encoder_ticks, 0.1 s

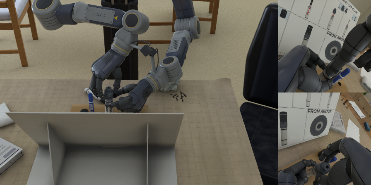R joints -6 69 -76 62 32 -110 116, 546 -8 998, 0 -1 -100, 54 -84 1, 30, tips 15 23 125, 24 66 125, 7 69 126, -10 42 56, -22 42 51. L joints 39 20 -57 75 88 -38 2, 545 -5 962, -1 -95 -31, -100 1 1, 10, tips 15 -28 124, 16 -62 125, 7 -45 63, -10 -43 56, -22 -42 51. Torso joints 680. Base. Camera 1465 98 1691, -80 -1 -60, 0 100 -1
1979,2834,1179,2754,2412,792,3369,30,15,23,125,24,66,125,7,69,126,-10,42,56,-22,42,51,2488,2277,1402,2898,3048,1617,2070,10,15,-28,124,16,-62,125,7,-45,63,-10,-43,56,-22,-42,51,680,0,0,2048

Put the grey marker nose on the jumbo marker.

2110,2826,1103,2937,2396,936,3154,35,14,21,125,24,70,125,7,71,126,-9,39,61,-21,40,56,2489,2277,1401,2898,3048,1616,2069,0,16,-41,121,17,-50,122,7,-45,63,-10,-43,57,-21,-41,51,680,0,0,2048
